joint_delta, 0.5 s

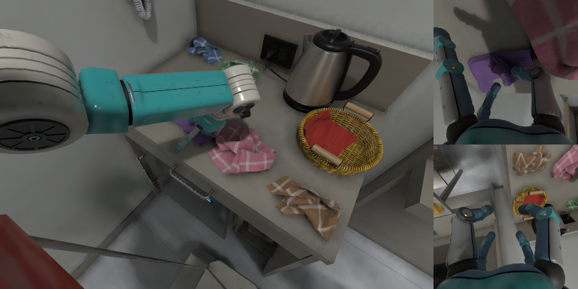R joints 27 44 -43 134 37 -99 38, 360 -198 413, 33 8 -94, 82 48 33, 59, tips 0 -36 123, 37 0 123, 0 36 123, -37 0 123. L joints 24 5 -31 56 -12 -88 123, 426 274 165, 6 53 -85, 0 -85 -53, 30, tips 0 22 123, 95 0 109, 0 -22 123, -96 0 108. Torso joints 641. Base. Head 31 54. Camera 138 38 595, 50 30 -81, 52 -85 0

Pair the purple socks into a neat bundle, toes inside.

R500500500500500500500501t500500500i500500500m500500500r500500500 L497487495517492477506499t500500500i501500499m500499500r500500501 B500500500
